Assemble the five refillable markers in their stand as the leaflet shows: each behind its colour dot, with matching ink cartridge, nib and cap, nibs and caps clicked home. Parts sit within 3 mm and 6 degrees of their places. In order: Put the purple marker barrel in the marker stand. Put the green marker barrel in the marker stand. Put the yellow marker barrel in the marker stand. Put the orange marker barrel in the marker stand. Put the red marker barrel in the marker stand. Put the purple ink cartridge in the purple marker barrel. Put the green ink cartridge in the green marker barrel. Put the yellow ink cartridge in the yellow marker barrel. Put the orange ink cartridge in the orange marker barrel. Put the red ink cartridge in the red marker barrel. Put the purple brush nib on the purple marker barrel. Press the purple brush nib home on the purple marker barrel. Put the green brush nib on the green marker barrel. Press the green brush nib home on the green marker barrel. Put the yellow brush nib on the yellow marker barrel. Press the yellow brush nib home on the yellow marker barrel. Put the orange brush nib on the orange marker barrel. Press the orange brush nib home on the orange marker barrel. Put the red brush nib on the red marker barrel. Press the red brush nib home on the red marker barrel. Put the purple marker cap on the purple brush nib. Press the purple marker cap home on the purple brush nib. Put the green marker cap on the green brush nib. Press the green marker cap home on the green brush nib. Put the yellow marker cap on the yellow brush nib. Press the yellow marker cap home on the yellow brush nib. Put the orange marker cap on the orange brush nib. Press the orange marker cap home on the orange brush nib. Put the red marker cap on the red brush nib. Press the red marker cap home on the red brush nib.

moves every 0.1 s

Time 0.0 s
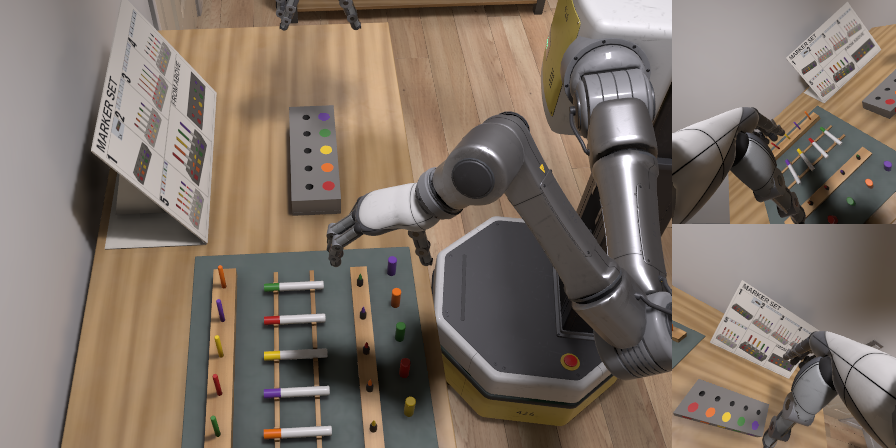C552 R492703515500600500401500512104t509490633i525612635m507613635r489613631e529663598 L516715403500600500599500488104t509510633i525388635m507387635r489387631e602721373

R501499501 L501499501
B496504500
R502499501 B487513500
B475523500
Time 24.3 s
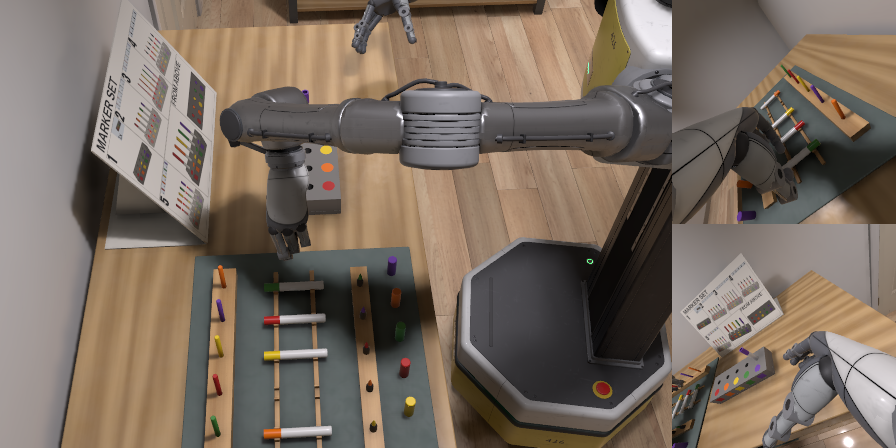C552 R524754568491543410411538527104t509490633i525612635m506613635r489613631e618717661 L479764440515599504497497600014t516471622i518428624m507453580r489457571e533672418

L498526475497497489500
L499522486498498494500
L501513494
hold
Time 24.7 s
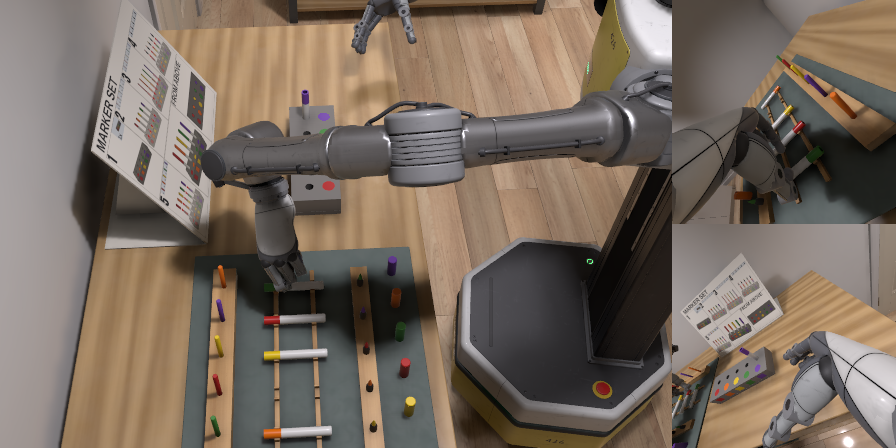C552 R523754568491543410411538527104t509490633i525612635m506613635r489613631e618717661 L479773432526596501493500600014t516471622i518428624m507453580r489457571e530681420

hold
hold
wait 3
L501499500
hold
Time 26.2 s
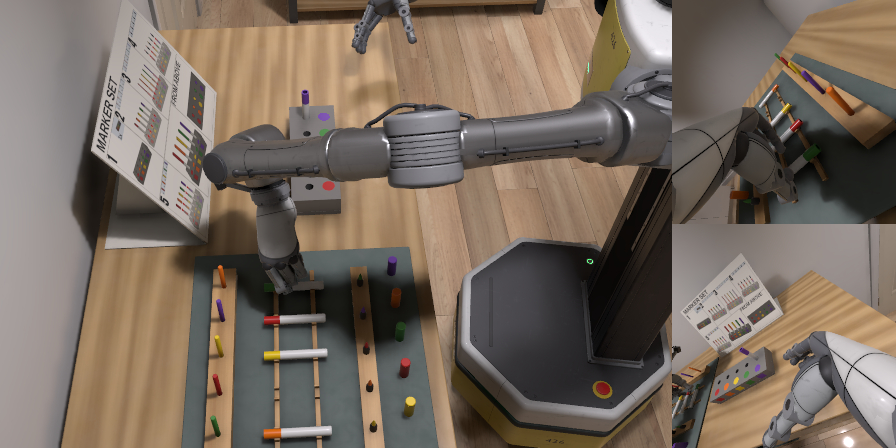C552 R524754568491543410411538527104t509490633i525612635m506613635r489613631e618717661 L479776433526597501493501600014t516471622i518428624m507453580r489457571e529682420

L502520499
L501519499
L501515499t500498500i500503500
L501510499t501495500i501506500
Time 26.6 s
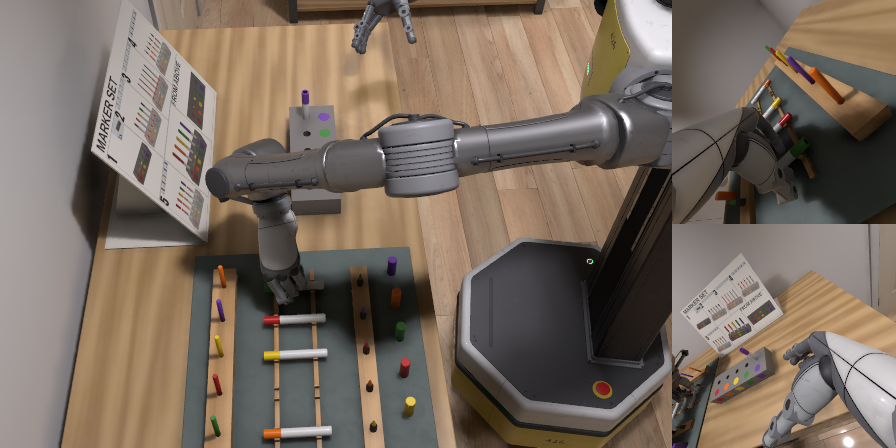C552 R523754568491543410411538527104t509490633i525612635m506613635r489613631e618717661 L479783432526597502494500600012t516470622i518429624m507453580r489457571e528687421

L501504499t501495500
L501501500t501495500i501506500
Lt501495500i501506500
Lt501495500i501506500
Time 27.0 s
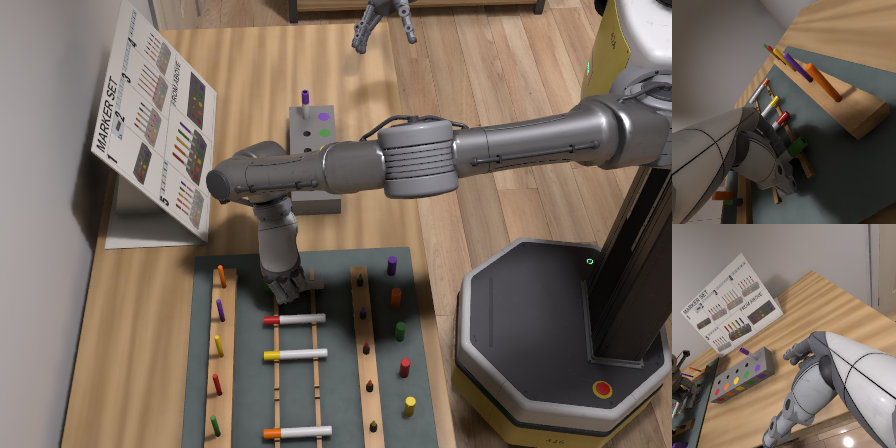C552 R524754568491543410411538527104t509490633i525612635m506613635r489613631e618717661 L479784433526597502494500600003t517464623i519436625m507453580r489457571e528688421

L501499499t500499500i500502499
Lt500497498i500505497m500500499r500499499
Lt501495497i501506496m500500497r500500497
L501498500m500500496r500500497
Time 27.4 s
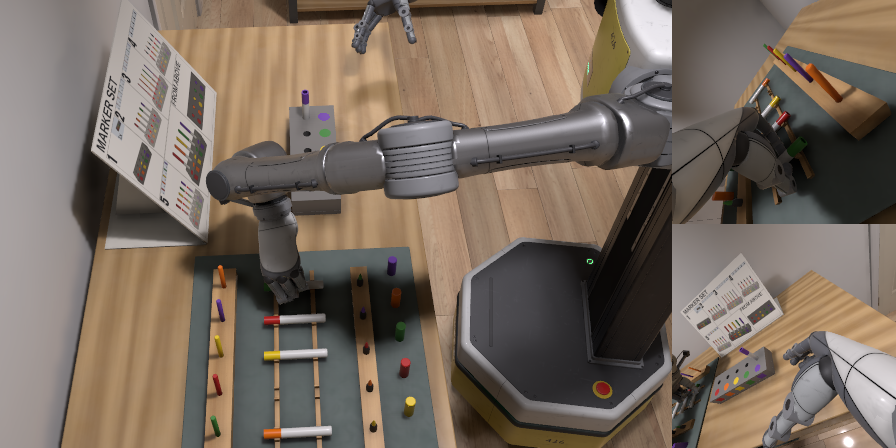C552 R523754568491543410411538527104t509490633i525612635m506613635r489613631e618717661 L479784432526597502494500600002t517463622i519437624m507453578r489457569e528688421

L501491500t500495499r500500497
L501482500t500495499m500500497r500500497
L501472501500500501500t500495499m500500497r500500497e503482501
L502466504500500503500i500505498m500500497r500500497
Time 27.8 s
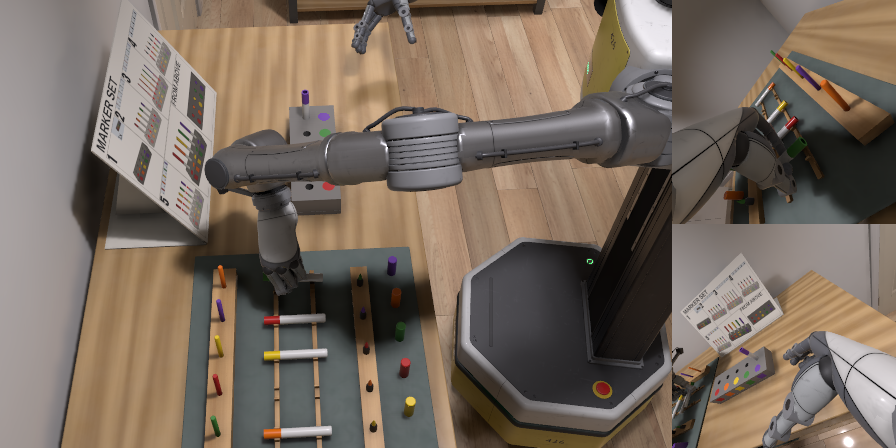C552 R523754568491543410411538527104t509490633i525612635m506613635r489613631e618717661 L479776433525597502494500600002t517463622i519437623m507453574r490457565e529684420

L504461515501502508500m500500497r500499497
L505461526503503514500
L506467533504504517500t501494498m500499498r500499498
L507474534504504518500
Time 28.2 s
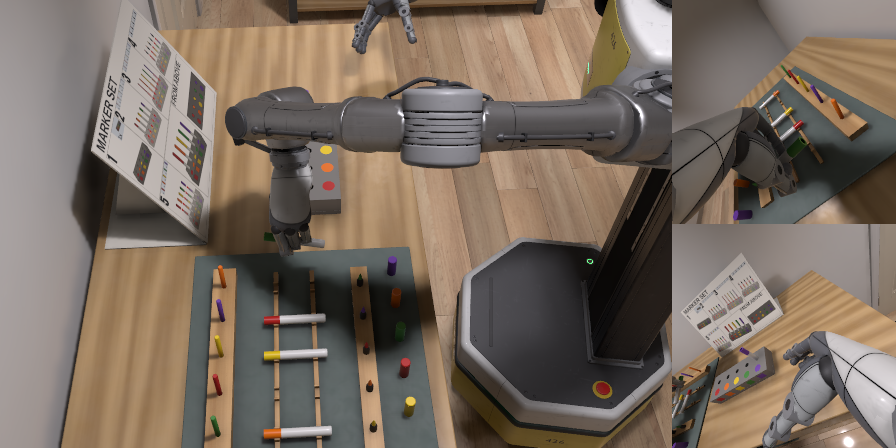C552 R524754568491542410411538527104t509490633i525612635m506613635r489613631e618717661 L480762444505600504499496600002t517463622i519437624m507452571r489455562e534670418

L506480535504504519500
L506483534504504519500
L506486535504504518500
L507487536504504518500e502483516
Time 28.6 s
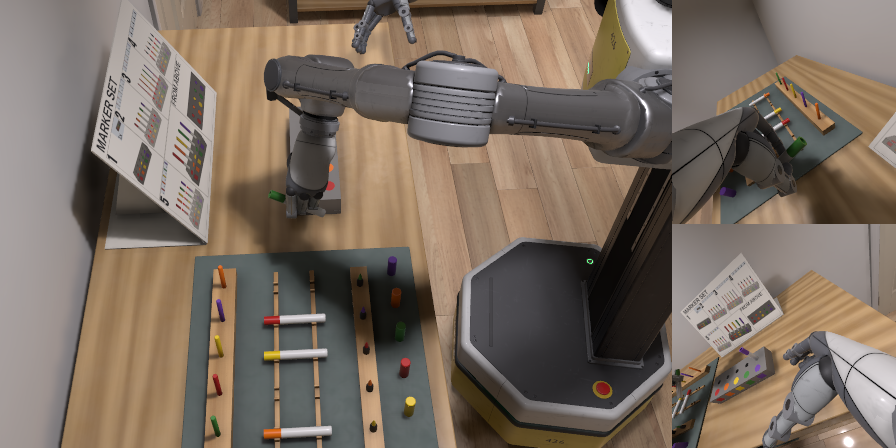C552 R524754568491542410411538527104t509490633i525612635m506613635r489613631e618717661 L480755459478597510507492599002t517463622i519437624m507452570r489455562e536662420

L507490536504504519500e500486520
L507492536503504519500
L506495537503504519500
L506497538504504519500
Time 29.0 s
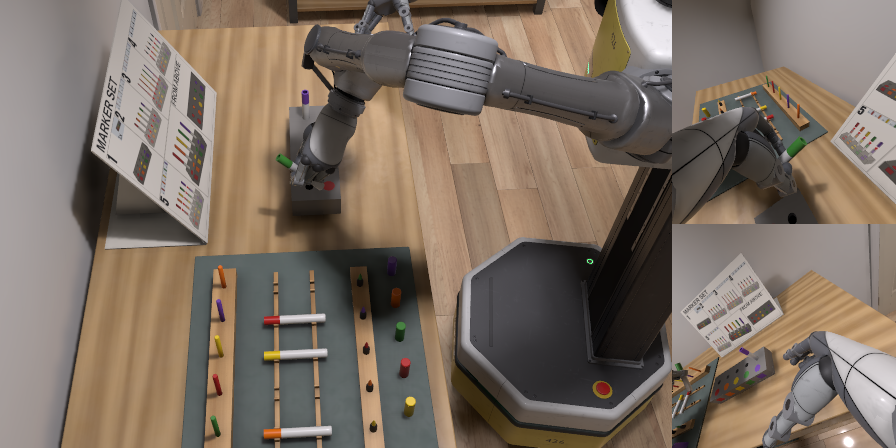C552 R524754568491542410411538527104t509490633i525612635m506613635r489613631e618717661 L481752475453587516515491598002t517463622i519437624m507452570r489455562e536657429

L506500537504504519500
L506502537504505519500
L506504538504505519500
L506505538504504519500
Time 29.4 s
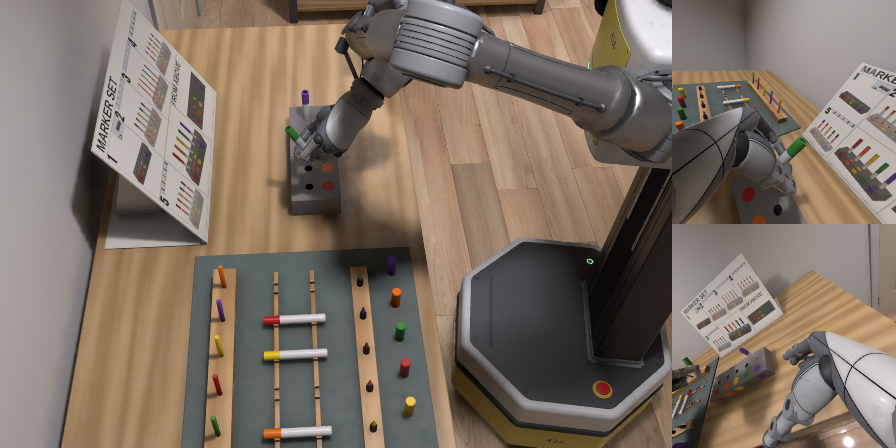C552 R524754568491543410411538527104t509490633i525612635m506613635r489613631e618717661 L482753492433570523525491597002t517463622i519437624m507452570r489455562e533658443

L505505538504504519500
L505505538504504519500e495518550
L505504538503504520500
L505504538503504520500
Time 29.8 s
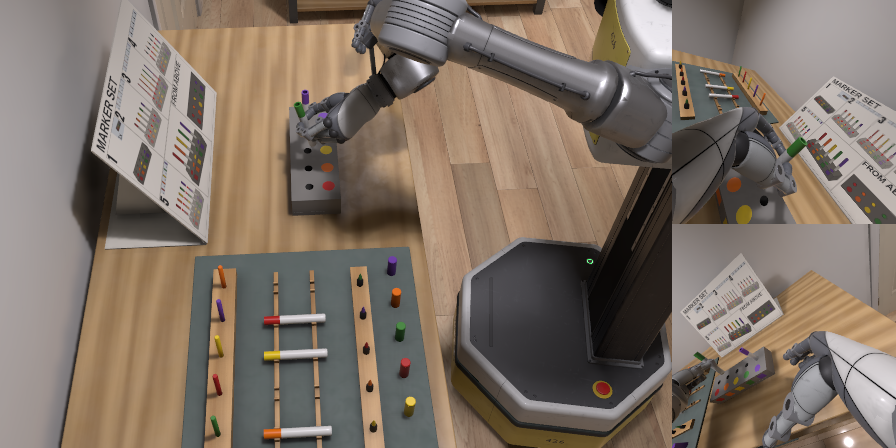C552 R524754568491543410411538527104t509490633i525612635m506613635r489613631e618717661 L483754508418549530532495595002t517463622i519437624m507452570r489455562e530664463

L505506537504504519500
L505509534504504517500
L504512525503503513500
L503514515502502509500
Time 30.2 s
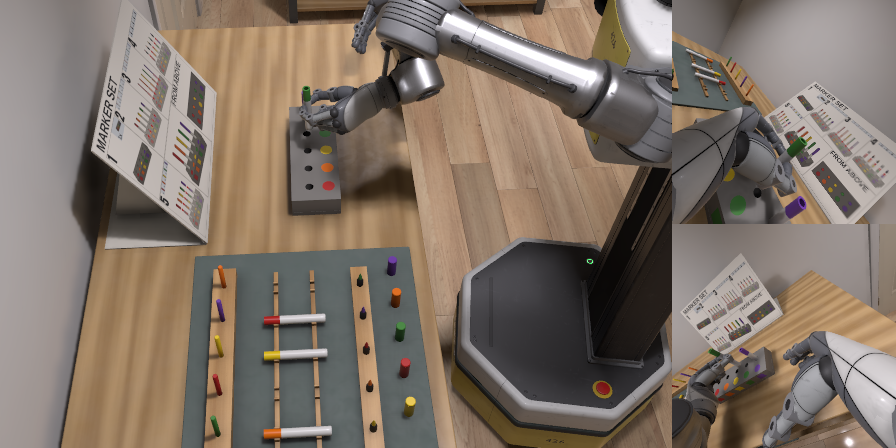C552 R524754568491542410411538527104t509490633i525612635m506613635r489613631e618717661 L483757521411529536537499593002t517463622i519437624m507452570r489455562e530675480

L502509506
hold
hold
hold
hold
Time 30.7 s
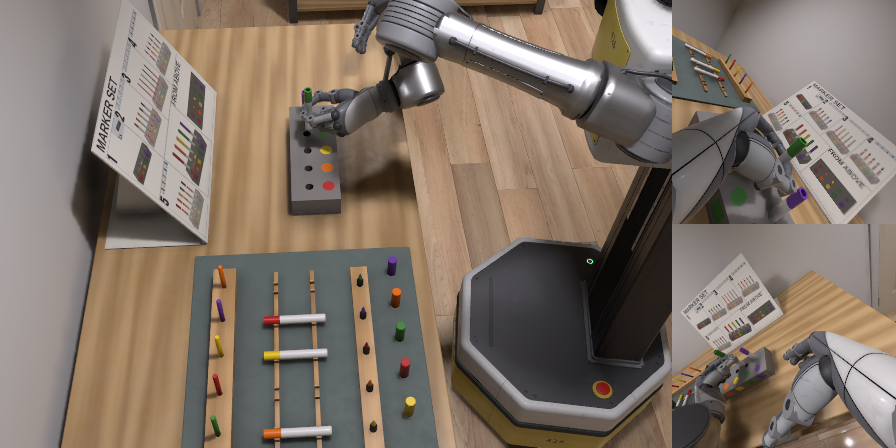C552 R524754568491543410411538527104t509490633i525612635m506613635r489613631e618717661 L484759522411527537538499593002t517463622i519437624m507452570r489455562e530679483

hold
L500499499500500501500
hold
hold
hold
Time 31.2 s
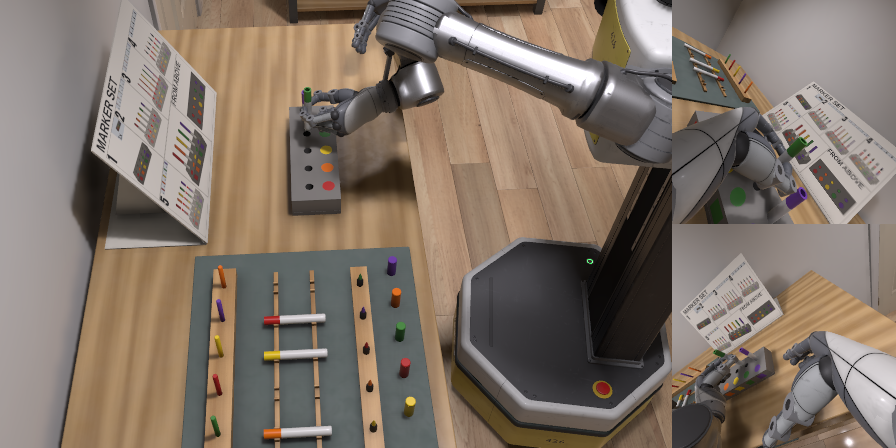C552 R524754568491542410411538527104t509490633i525612635m506613635r489613631e618717661 L483759522411526537538499593002t517463622i519437624m507452570r489455562e530679483

L499503498500500499500
L497507498
L497508498
L499507499t500494499i501505499m500500499r500499500
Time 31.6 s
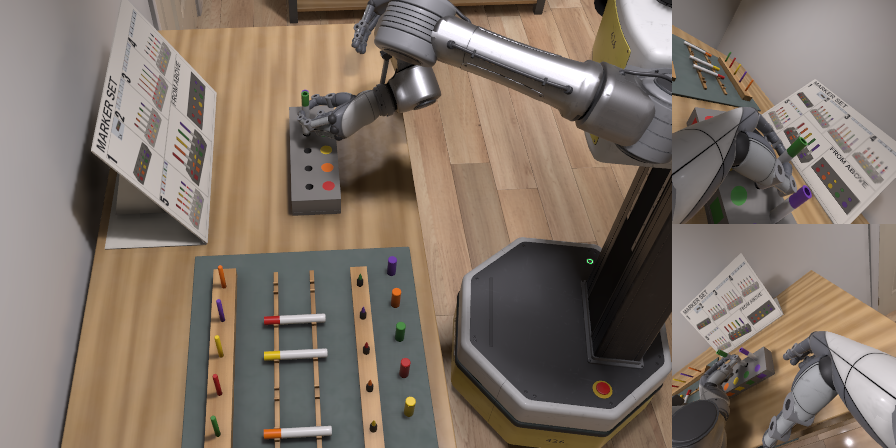C552 R523754568491543410411538527104t509490633i525612635m506613635r489613631e618717661 L482762522411527536538499593002t517463622i519437624m507452570r489455562e530681483

L501510499t500494499
L502515499t500494498i501505498
L501518499t500495498
L500518499t500495498
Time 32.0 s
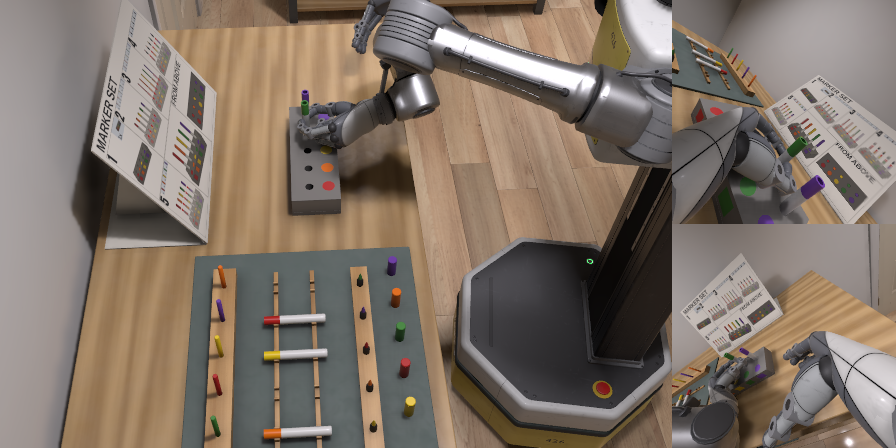C552 R524754568491543410411538527104t509490633i525612635m506613635r489613631e618717661 L482768522411527536538499593002t517463622i519437624m507452569r489454562e530686484

L501512499t500495499
Lt500495499
Lt500495498
Lt500494498
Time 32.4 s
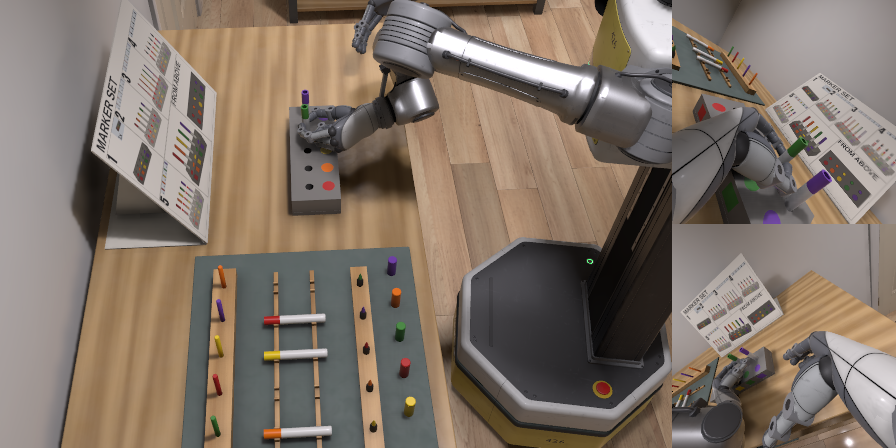C552 R524754568491543410411538527104t509490633i525612635m506613635r489613631e618717661 L482770522411527537538500593002t517463622i519437624m507452569r489454562e529689485

L501502498t500494498
L501503498t500495498
L501505498t500496499i501504499
L501506499t500499500i500501500
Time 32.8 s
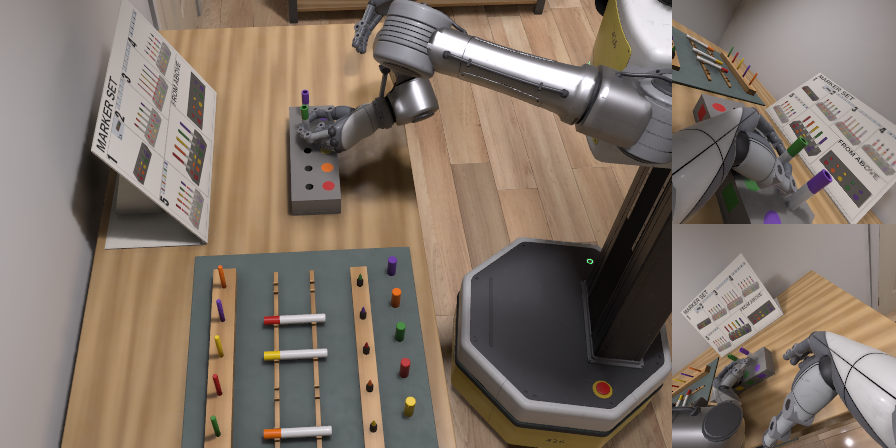C552 R524754568491542410411538527104t509490633i525612635m506613635r489613631e618717661 L482770522411527536538500593002t517463622i519436625m507452569r489455561e529689485

Lt500501500i500499500
L502506499
Lt500501500
Lt500501500i500499500
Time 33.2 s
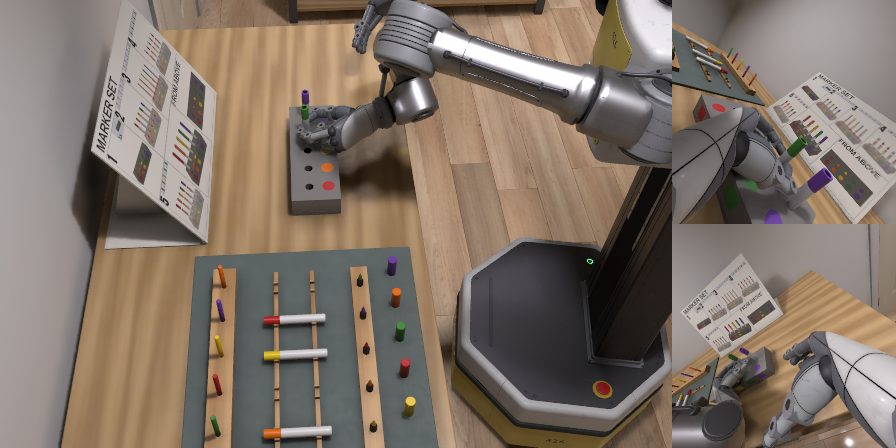C552 R524754568491542410411538527104t509490633i525612635m506613635r489613631e618717661 L482770522411528536538501593005t517465622i519435624m507452569r489455561e529689485

Lt499503500i499497500
Lt499507500i499493499m500501503r501500502
L503505498t499505500m500501506r501501506
L509503495m500500507
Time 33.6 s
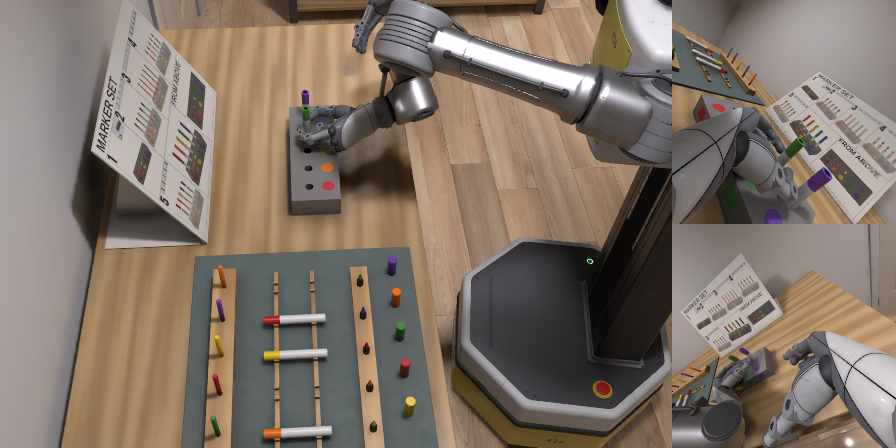C552 R524754568491542410411538527104t509490633i525612635m506613635r489613631e618717661 L482770523411529536538501593013t516470622i518429624m507453574r489456564e529689485

L517500490m500500506r501501506
L524494480502499499500m500500504r501499510
L525488472501499496500m499500503
L513483464500497491500r500499507
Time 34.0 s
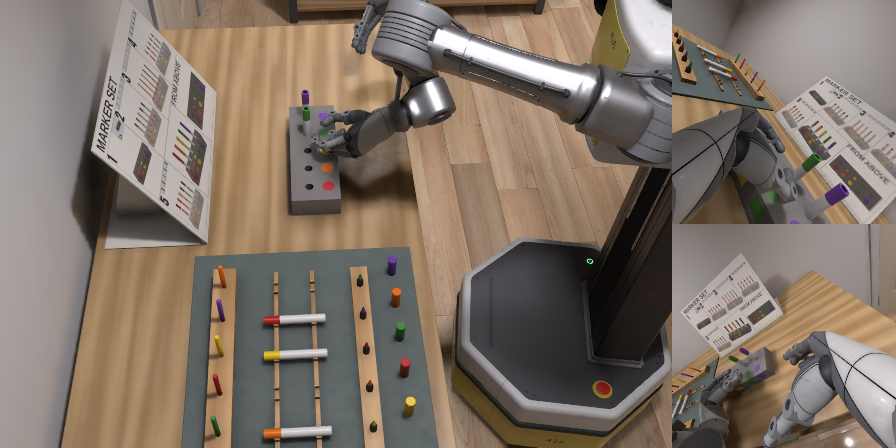C552 R523754568491543410411538527104t509490633i525612635m506613635r489613631e618717661 L491768515412533536537498593014t516471622i518428624m507453579r490456574e529685481

L500480457498496486500m500500501r499500500
L491480452497496483500r499500497e498458448
L489480450497496482500
L489480449496495481500
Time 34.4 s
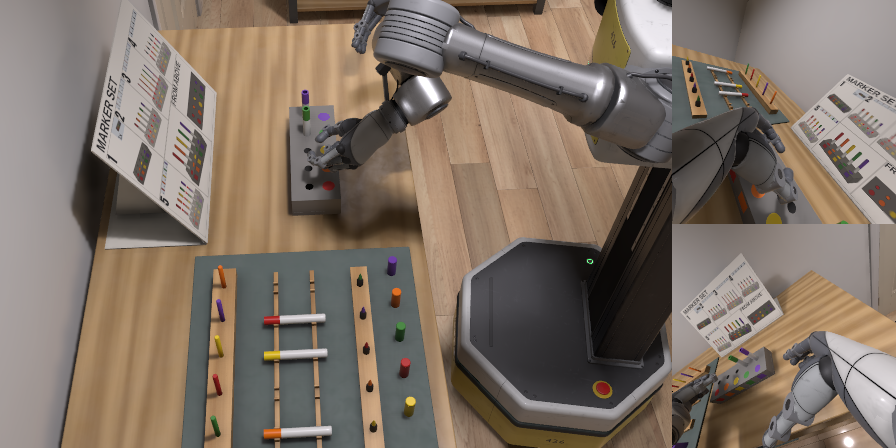C552 R523754568491542410411538527104t509490633i525612635m506613635r489613631e618717661 L488761495421554529530494595014t516471622i518428624m507453580r489456572e528669461

L489480450496495480500
L488481450496495480500
L488484450497496481500
L489488450497496481500
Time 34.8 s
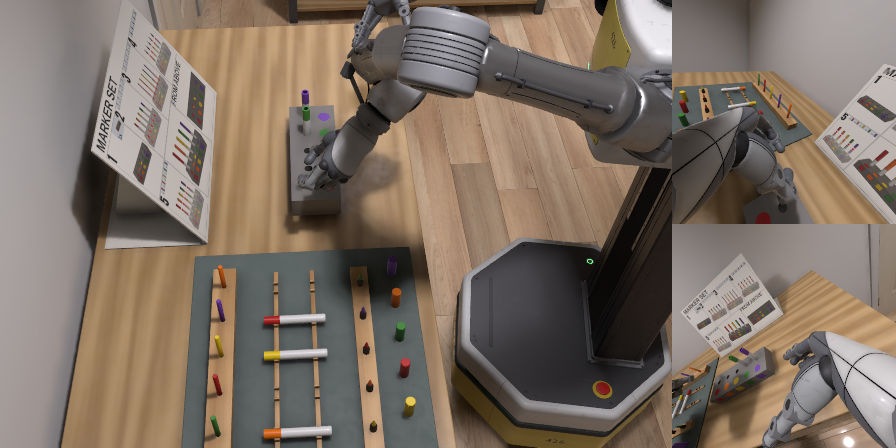C552 R524754568491542410411538527104t509490633i525612635m506613635r489613631e618717661 L484755474437575521522491597014t516471622i518428624m507453580r489456572e534656436

L491491449496496481500e517489454
L492495449496495481500e515494460
L493499449496495481500e512501464
L494503449496496481500e508512462
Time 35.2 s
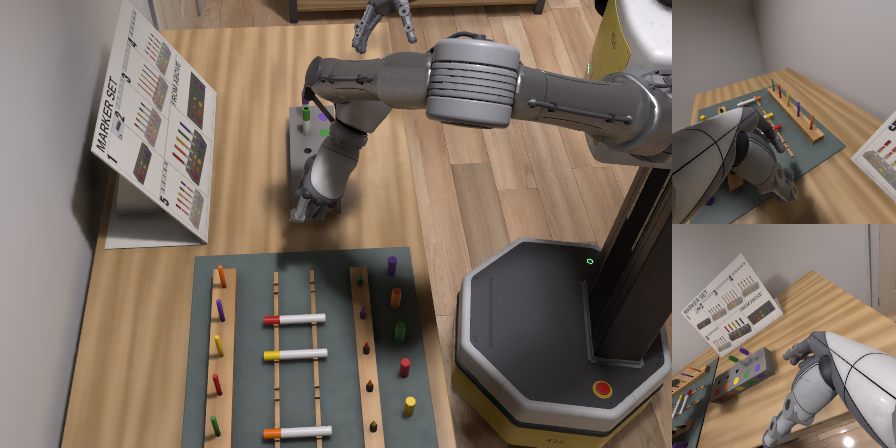C552 R524754568491542410411538527104t509490633i525612635m506613635r489613631e618717661 L482754453459590514513491599014t516471622i518428624m507453580r489456572e541653419

L496507448496496481500e506520463
L497510447497496481500
L497511447497496481500
L496510448496496481500
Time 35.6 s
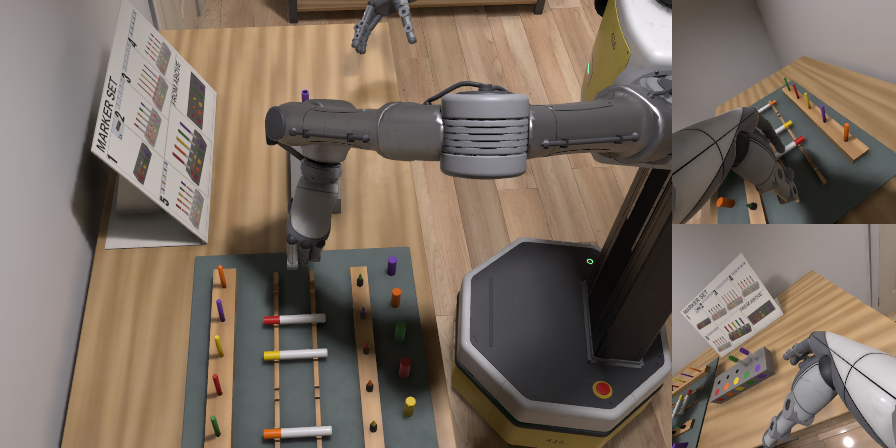C552 R523754568491543410411538527104t509490633i525612635m506613635r489613631e618717661 L481759432485598508505492600014t516471622i518428624m507453580r489456572e544660405

L496510449496496481500
L496511449496495481500e495525490
L497512449496495482500e493528492
L497516450496496483500e490527499
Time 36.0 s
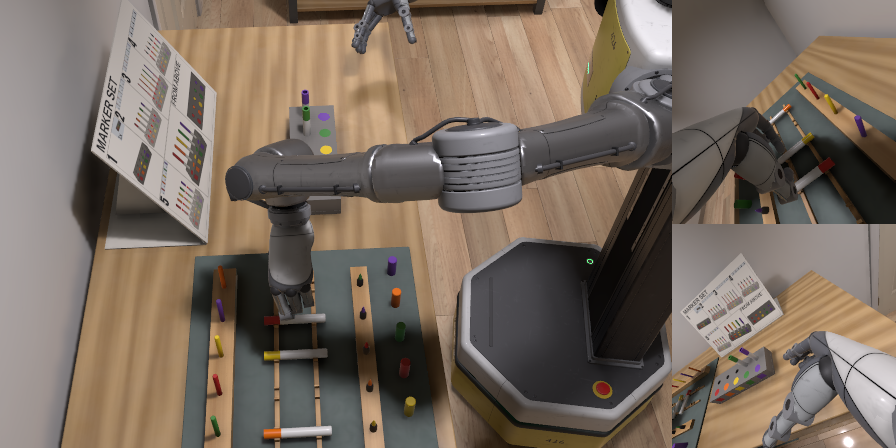C552 R523754568491543410411538527104t509490633i525612635m506613635r489613631e618717661 L481764410512599504496497600014t516471622i518428624m507453580r489456572e543670400

L497519455496497484500
L499521468497498489500
L500520483498499494500
L501512494
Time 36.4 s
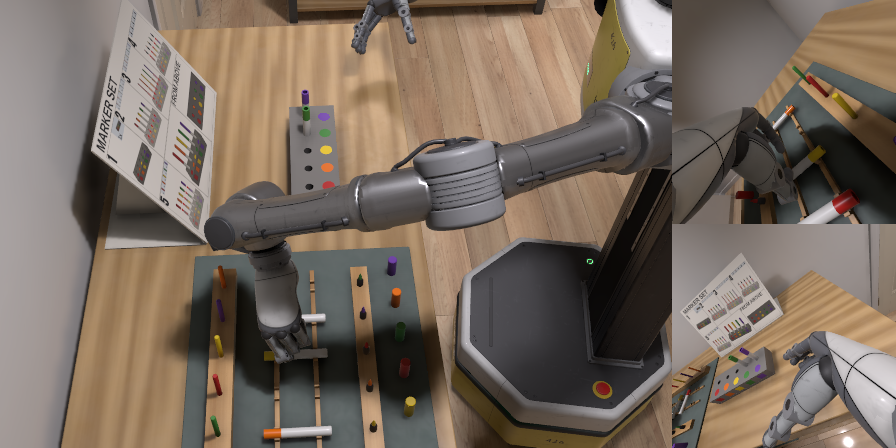C552 R523754568491543410411538527104t509490633i525612635m506613635r489613631e618717661 L481772399527596502493500600014t516471622i518428624m507453580r489456572e539679402

hold
hold
L501499500
hold
hold
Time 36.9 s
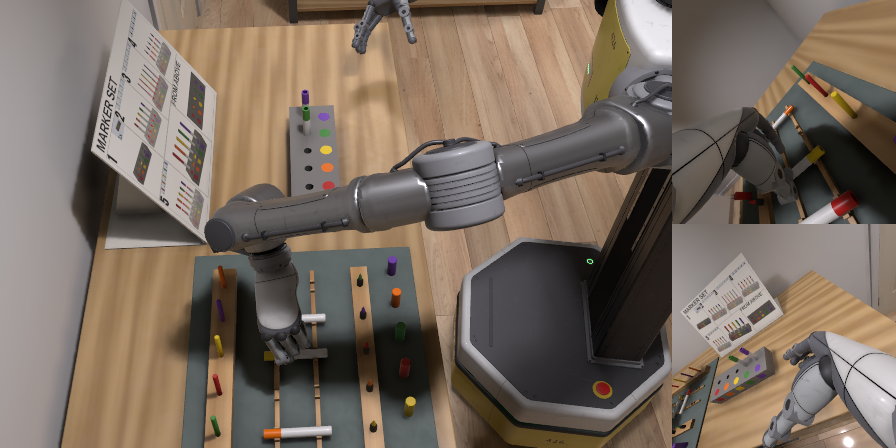C552 R523754568491543410411538527104t509490633i525612635m506613635r489613631e618717661 L481772398526597501494501600014t516471622i518428624m507453580r489456572e539680402

hold
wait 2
L501504500
L502510500501500500500
L502517500
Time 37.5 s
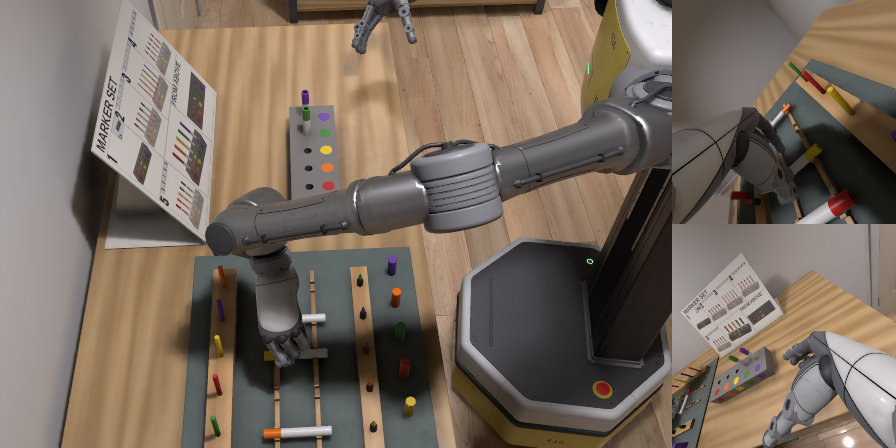C552 R524754568491543410411538527104t509490633i525612635m506613635r489613631e618717661 L481775399526597502494500600014t516471622i518428624m507453580r489456572e538681402

L501521500
L501520500
L501515500t500498500i500502500
L501509500t501495500i500505500
